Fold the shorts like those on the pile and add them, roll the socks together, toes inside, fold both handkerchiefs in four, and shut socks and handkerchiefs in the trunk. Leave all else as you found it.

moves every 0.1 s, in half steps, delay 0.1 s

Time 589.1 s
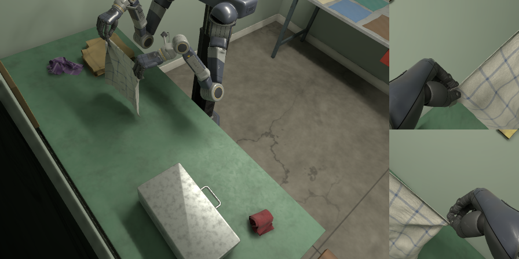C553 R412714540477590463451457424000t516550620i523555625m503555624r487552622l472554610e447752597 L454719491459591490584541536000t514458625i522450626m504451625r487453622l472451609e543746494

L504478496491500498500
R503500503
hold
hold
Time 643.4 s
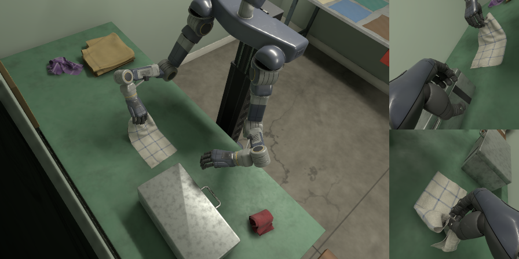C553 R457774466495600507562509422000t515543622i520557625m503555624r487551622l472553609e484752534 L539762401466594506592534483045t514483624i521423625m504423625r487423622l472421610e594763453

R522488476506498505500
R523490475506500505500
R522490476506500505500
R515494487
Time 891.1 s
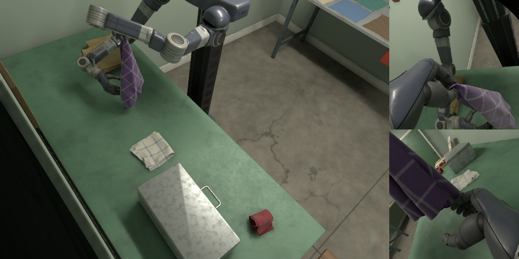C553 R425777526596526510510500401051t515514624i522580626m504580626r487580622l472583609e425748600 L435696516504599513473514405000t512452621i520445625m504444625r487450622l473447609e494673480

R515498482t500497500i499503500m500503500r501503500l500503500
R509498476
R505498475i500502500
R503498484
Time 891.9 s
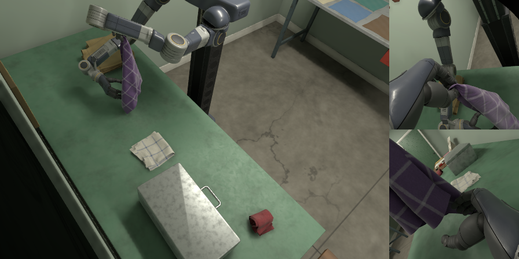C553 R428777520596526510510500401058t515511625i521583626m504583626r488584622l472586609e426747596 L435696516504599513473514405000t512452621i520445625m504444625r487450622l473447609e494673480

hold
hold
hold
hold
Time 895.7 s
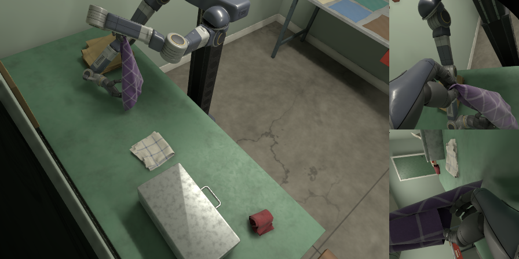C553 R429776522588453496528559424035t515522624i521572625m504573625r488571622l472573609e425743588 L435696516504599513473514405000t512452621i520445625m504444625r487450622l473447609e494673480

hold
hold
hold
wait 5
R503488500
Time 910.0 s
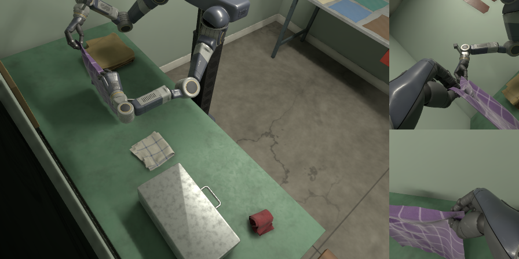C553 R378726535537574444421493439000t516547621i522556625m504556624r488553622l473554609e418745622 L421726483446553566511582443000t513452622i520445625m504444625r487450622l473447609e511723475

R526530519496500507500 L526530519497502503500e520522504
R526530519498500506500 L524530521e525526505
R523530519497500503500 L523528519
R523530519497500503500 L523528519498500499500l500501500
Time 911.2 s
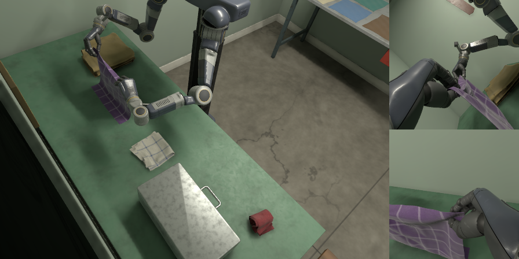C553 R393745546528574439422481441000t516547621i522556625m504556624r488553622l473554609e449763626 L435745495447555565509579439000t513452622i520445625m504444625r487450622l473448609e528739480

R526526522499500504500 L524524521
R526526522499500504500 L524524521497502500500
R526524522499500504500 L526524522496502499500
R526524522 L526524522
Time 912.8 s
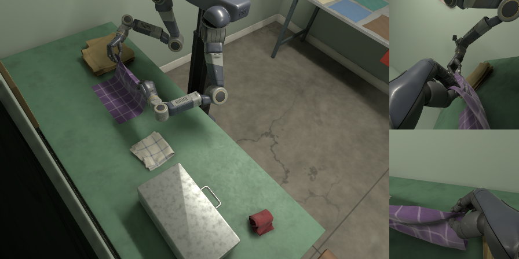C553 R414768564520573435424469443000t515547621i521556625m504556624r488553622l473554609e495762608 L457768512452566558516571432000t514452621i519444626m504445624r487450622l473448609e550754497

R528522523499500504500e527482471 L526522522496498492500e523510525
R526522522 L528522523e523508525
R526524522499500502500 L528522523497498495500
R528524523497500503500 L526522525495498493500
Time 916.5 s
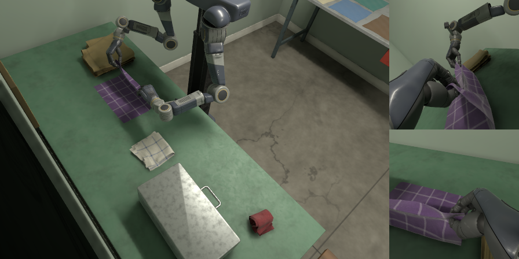C553 R414777563536584460421505439000t515547621i521556625m504556624r488553622l473554609e483766616 L456777511458574552538567436000t515451621i519443626m504445624r487450622l473448609e552756501

R480498483515508492500 L482500485501494496500
R483500486515514497500 L483502486501496496500
R485502487516516500500 L485502487500496497500
R486504486517516499500 L486504488500494497500
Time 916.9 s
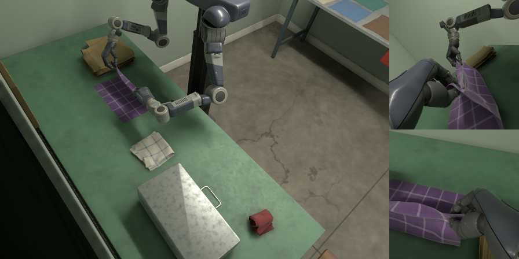C553 R409777560540586468418518446000t515547621i521556625m504556624r488553622l473554609e470766621 L452777508458575552543566438000t515451621i519443626m504445624r487450622l473448609e549754497

R488506487517516499500 L488506490501494496500
R486508488515514497500 L486508488501494496500
R486508488515514497500e454494508 L485510490
R486508488517516499500e452492507 L486510491500496497500
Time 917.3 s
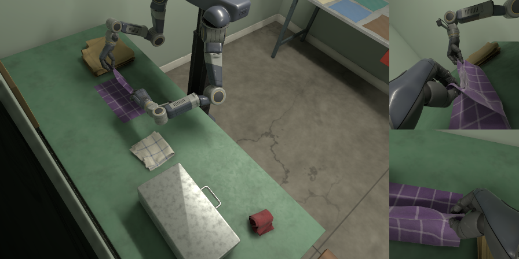C553 R406778557538589475413525458000t515547621i521556625m504556624r488553622l473554609e462766623 L448778505458576550547565441000t515451621i519443626m504445624r487450622l473448609e547753496

R486510488517516499500 L486510491501496496500
R488510487516514500500 L488510490501494496500
R488510487516514500500 L486510488501494496500
R486512486517516499500r500499500 L486512488501494496500
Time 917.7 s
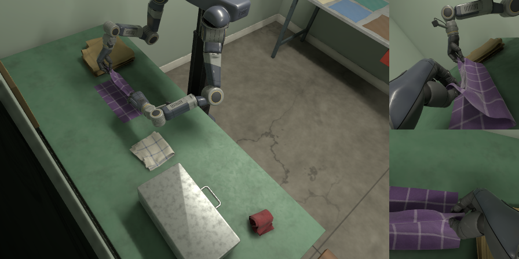C553 R402781554536591482409531472000t515547621i521556625m504555624r488553622l473554609e452764623 L445781502459576550551564443000t515451621i519443626m504445624r487450622l473448609e544752494

R485514487517516499500 L485514487501496496500
R485516487517514499500 L485516487501494496500
R486518486515514497500 L485518487501494496500
R485520487515516497500 L485520490501494496500
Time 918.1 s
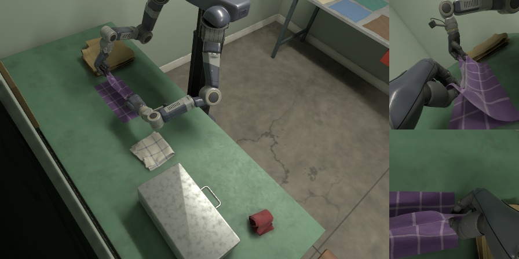C553 R399784551536593490407535487000t515547621i521556625m504555624r488552622l473554609e443761620 L441784499460577549555563446000t515451621i519443626m504445624r487450622l473448609e541751492

R483522486517516499500 L485522490500494494500
R485520487516514500500 L486520488500494494500
R492512494508508499500 L491512492
hold
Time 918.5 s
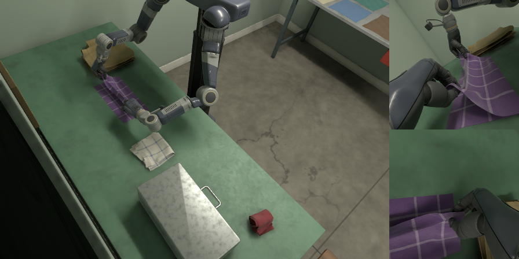C553 R395789548537593497407537503000t515547621i521556625m504555624r488552622l473554609e435758615 L438789496461579548560561448000t515451621i519443626m504445624r487450622l473448609e537751491

R502498501 L503498503
hold
hold
hold
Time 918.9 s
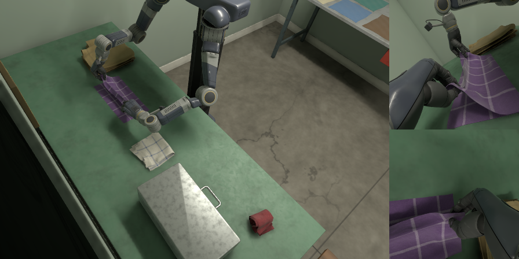C553 R395789548537593498407537504000t515547621i521556625m504555624r488552622l473554609e435757614 L437790496461579547560561449000t515451621i519443626m504445624r487450622l473448609e536751491

hold
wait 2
R498500499500502500500 L500500500496500505500
R495502496 L497502497491500511500e498498496
R491504495500504500500 L497502495488502514500
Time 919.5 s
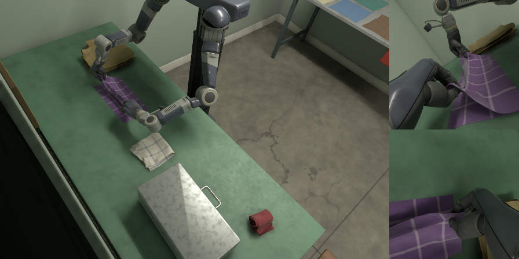C553 R394790547537593498407537504000t515547621i521556625m504555624r488552622l473554609e435757614 L437790496459579546559561447000t515451621i519443626m504445624r487450622l473448609e536751491

R491502495 L497502495488502514500
R492502494501502498500 L497502495488502514500
R494502495501502498500 L497502495488500514500
R493502496500504500500 L495502496488500514500
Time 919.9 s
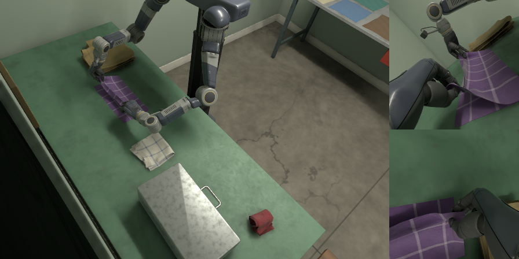C553 R392791546538593497408538507000t515547621i521556625m504555624r488552622l473554609e433756613 L436791494451578540551562441000t515451621i519443626m504445624r487450622l473448609e536751492

R493502496 L495500496488502514500
R491502495502504501500 L498500496488502514500
R494502495 L498502496490502512500
R497500497
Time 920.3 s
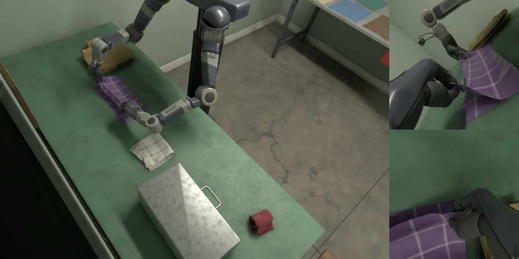C553 R390791544537593497408538509000t515547621i521556625m504555624r488552622l473554609e431755611 L434791492443575534544562435000t515451621i519443626m504445624r487450622l473448609e536752493

hold
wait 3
L502498501499500502500
R499504502498502499500 L500502500498500499500
R499510502498502496500 L498510499501500496500
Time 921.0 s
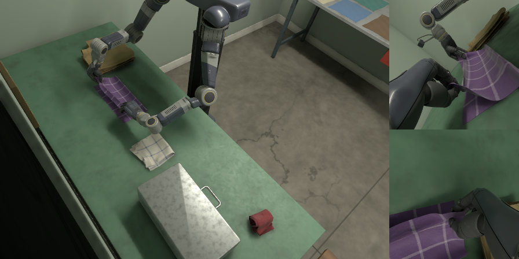C553 R390791544537593497408537509000t515547621i521556625m504555624r488552622l473554609e431755611 L434791492442575533543562434000t515451621i519443626m504445624r487450622l473448609e536752493

R497514500498502496500 L498514499504500493500
R498516499498504496500 L498514499504500493500
R498516499500504494500 L498514499504500493500
R497516500500504494500 L500514497504500493500
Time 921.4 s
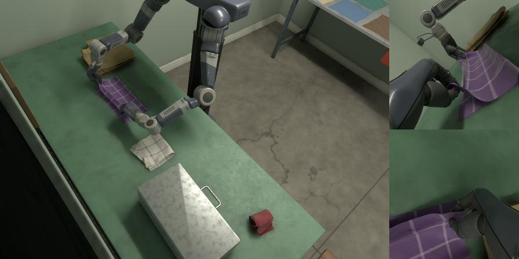C553 R389794543540591495409540511000t515547621i521556625m504555624r488552622l473554609e431755610 L433794492446577534546561436000t515451621i519443626m504445624r487450622l473448609e534751492

R497516500500504494500 L500514500504500493500
R500516500497504495500 L500514500505498494500
R500512500498502496500 L500510500504500495500
L500504500
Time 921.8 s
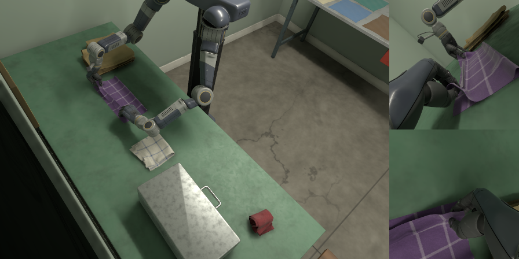C553 R389798543544589493411545513000t515547621i521556625m504555624r488552622l473554609e431755610 L433798491450578537549561438000t515451621i519443626m504445624r487450622l473448609e531750491

hold
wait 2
Lt503484491i500517493r500499500l500499500
Lt502495497i501511496m500503499r500497500l499497500
Lt501509502i502501499m500498500r500493500l500495500
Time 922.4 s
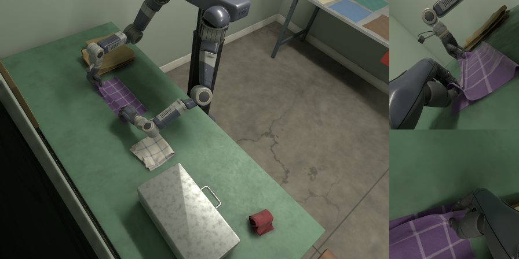C553 R389799543545589493412545513000t515547621i521556625m504555624r488552622l473554609e431755609 L433799491451578537550561438000t515451621i519443626m504445624r487450622l473448609e530750491

Lt500514504i501498500m500496501r500493500l500495500
Lt500514503i500498499m500495501r500494500l500494500
Lm500497501l500495500
Lt500503500i500499500m500499500r500498500
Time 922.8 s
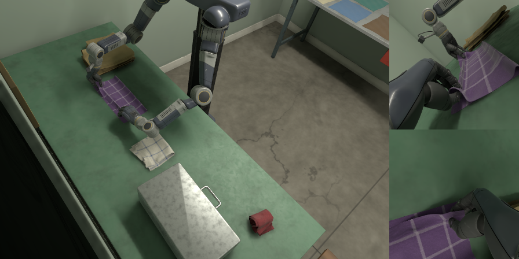C553 R389799543545589493412545513000t515547621i521556625m504555624r488552622l473554609e431755610 L433799491451579537550561438007t515463624i521442626m504442625r487442622l473442609e530750491

Lt500499500
Lt500501500i500498500m500498500r500497500l500497500
hold
hold
hold
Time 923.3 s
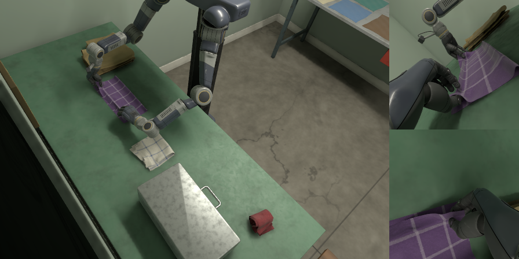C553 R389799543545589493412545513000t515547621i521556625m504555624r488552622l473554609e431755609 L433799491451579537550561438013t515467624i521439625m504439625r487438622l472436609e530750491

hold
L506500492
L509500484501498498500
L508500481
L510500482501500498500
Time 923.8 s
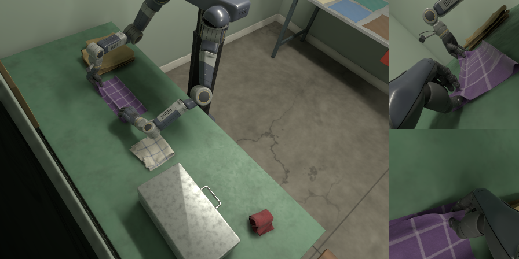C553 R389799543545589493412545513000t515547621i521556625m504555624r488552622l473554609e431755609 L434799489451579537550561439014t515468624i521439625m504439625r487438622l472436609e529749490

L510500482502500494500
L508498481505498491500e491484482
L507498482506496490500e491484482
L507498482506494487500
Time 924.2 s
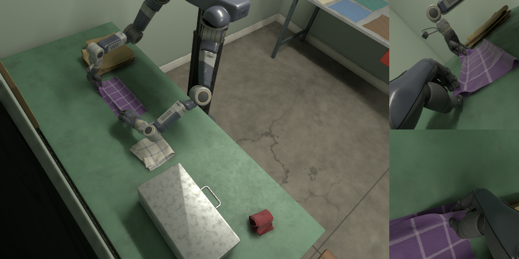C553 R389799543545589493412545513000t515547621i521556625m504555624r488552622l473554609e431755609 L435799485453580539553560440014t515468624i521439625m504439625r487438622l472436609e528747488

L507496485507494485500
L507498485509496484500i500499500l500499500
L509498486507496485500
L509496489505496488500t500501500m500499500r500499500
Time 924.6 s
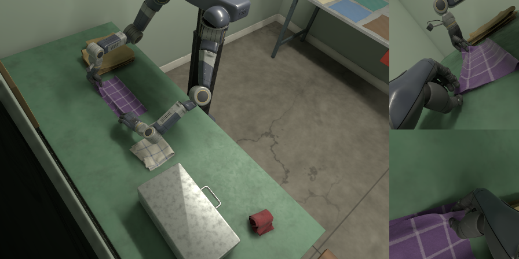C553 R389799543545589493412545513000t515547621i521556625m504555624r488552622l473554609e431755610 L437799481461582542562557446014t515468624i521439625m504439625r487438622l472436609e527745486

L509492492504496493500
L509484492i500499500m500499500r500499500l500499500
L511480493t500501500
L512476495501498498500t500501500m500499500r500499500
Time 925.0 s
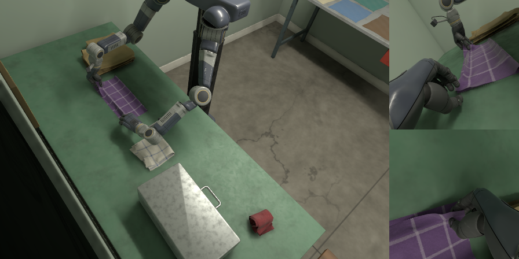C553 R389799543545589493412545513000t515547621i521556625m504555624r488552622l473554609e431755610 L439798478465583543567555449016t515469624i521438625m504438625r487437622l472435609e528744484

L511476496
L510476495501498498500t500501500i500499500m500499500r500499500l500499500
L511478496501496498500
L511480499503496500500t500501500i500499500m500499500r500499500l500499500
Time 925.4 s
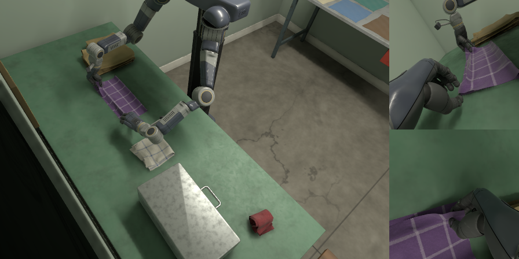C553 R389799543545589493412545513000t515547621i521556625m504555624r488552622l473554609e431755610 L441793477465583544568555451018t515470624i521437625m504437626r487436622l472434609e532744484

L511480499503496500500t500501500
L512480502504494498500t500501500i500499500m500499500r500499500l500499500
L513480503t500501500m500499500
L515480504503496500500t500501500i500499500m500498500r500499500l500499500e520498498
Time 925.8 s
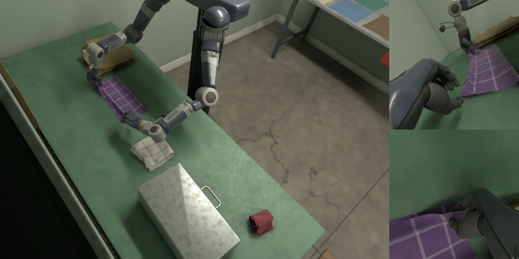C553 R389799543545589493412545513000t515547621i521556625m504555624r488552622l473554609e431755610 L443789476464582544570555455020t515471624i521436625m504436626r487435622l472433609e536745484

L515480504503496500500t500501500i500499500m500499500
L515480504504496498500t500501500i500499500m500499500r500499500l500499500
L516482506504496498500t500501500i500499500r500499500l500499500
L515482507503496500500
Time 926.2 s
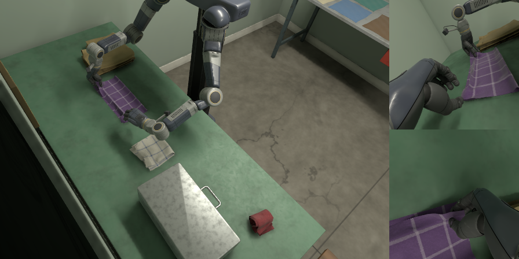C553 R389799543545589493412545513000t515547621i521556625m504555624r488552622l473554609e431754610 L446785477463581545572555458022t515472624i521435625m504434626r487434622l472432609e542745485

L509488505
hold
hold
hold
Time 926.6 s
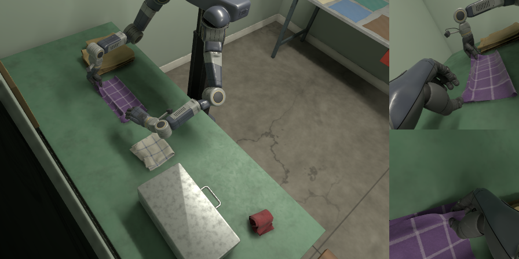C553 R389799543545589493412545513000t515547621i521556625m504555624r488552622l473554609e431754609 L448782477463581545573556460023t515472624i521434625m504434626r487433622l472432609e544746486

Rt503517492i499486494r500501500
Rt501506498i499492497m500498500r500503500l500502500
Rt500492502i500501499m500503501r500507500l500505500
Rt500487503i500503500m500504501r500507500l500507500
Rt500486503i500504500m500504501
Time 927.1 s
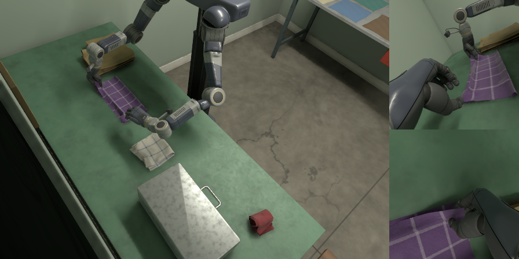C553 R389799543545589493412545513000t515546622i521557625m504556624r488555622l473557609e431754609 L448782477463581545573556460023t515472624i521434625m504434626r487433622l472432609e544746486

Rt500491502i500503501
Rt500495501i500504501m500503501r500504500l500504500
Rt500498500i500502500m500503500
hold
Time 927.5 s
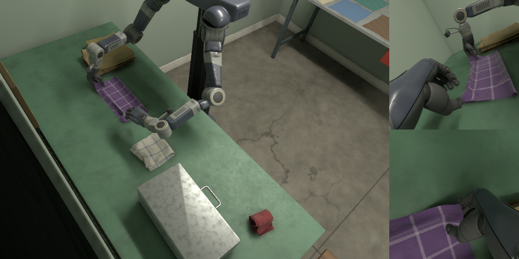C553 R389799543545589493412545513014t515532625i521561625m504560625r488560622l473562609e431754609 L448782477463581545573556460023t515472624i521434625m504434626r487433622l472432609e544746486

hold
hold
hold
R492500501500498503500
R483500499500494506500
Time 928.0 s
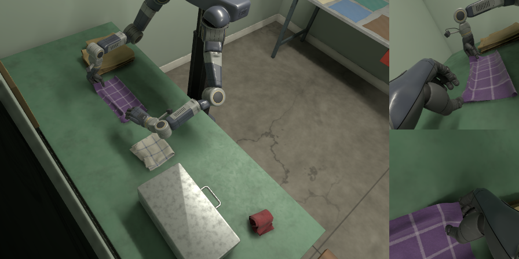C553 R389799543545589493412545513016t515531624i521562625m504563625r488563622l473565609e431754609 L448782477463581545573556460023t515472624i521434625m504434626r487433622l472432609e544746486

R480500496502492507500
R481500495501492508500
R481498495501492508500
R480496496501492508500e484490500
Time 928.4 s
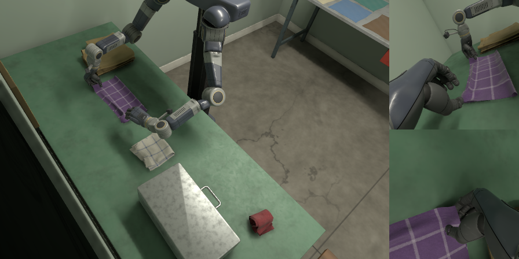C553 R385799542541591496409541509016t515531624i521562625m504563625r488563622l473565609e429753609 L448782477463581545573556460023t515472624i521434625m504434626r487433622l472432609e544746486

R480496496501492508500
R480496496499492510500i500501500
R481494495499492510500
R481490495499494510500
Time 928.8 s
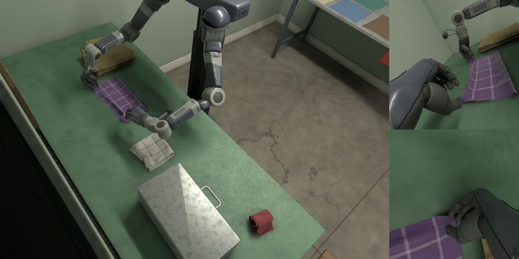C553 R380799541535594499406535503016t515531624i521562625m504563625r488563622l473565609e427752608 L448782477463581545573556460023t515472624i521434625m504434626r487433622l472432609e544746486

R484488494499494510500
R488486495498492512500t500499500m500501500r500501500l500501500
R494484498499492510500
R502484501501494508500i500501500
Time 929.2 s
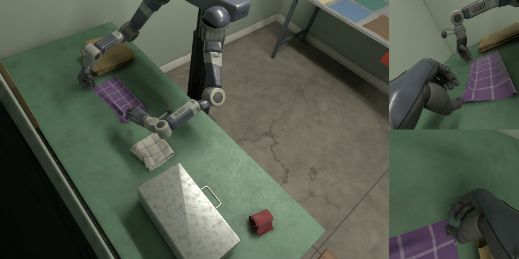C553 R376797539527596500404527498017t515531624i521563625m504563625r488563622l473565610e426751608 L448782477463581545573556460023t515472624i521434625m504434626r487433622l472432609e544746486

R503482503499494507500
R503482503499492507500t500499500m500501500r500501500l500501500
R503480500499492507500
R503478500499492507500t500499500i500501500r500501500l500501500
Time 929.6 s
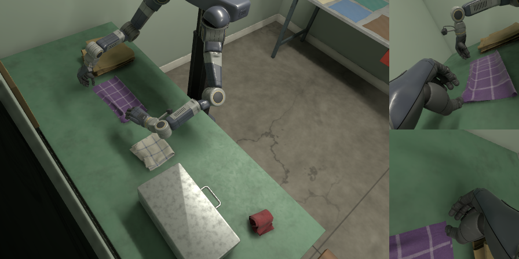C553 R375793539522598501403522493019t515530624i521564625m504564625r487564622l472566610e426751610 L448782477463581545573556460023t515472624i521434625m504434626r487433622l472432609e544746486

R504476501498492506500
R506474500498492506500t500499500i500501500m500501500r500501500l500501500
R507472498500494506500
R508474496500494506500
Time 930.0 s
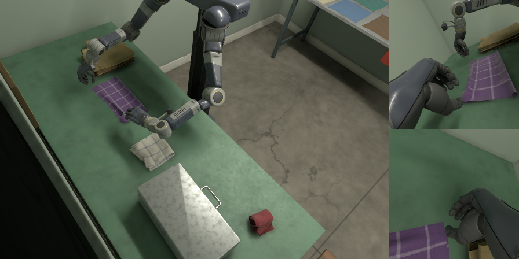C553 R376788539517599502402517487021t515529624i521565625m504565625r487565622l472567610e427752611 L448782477463581545573556460023t515472624i521434625m504434626r487433622l472432609e544746486

R505484497
R502494501499498502500
hold
hold
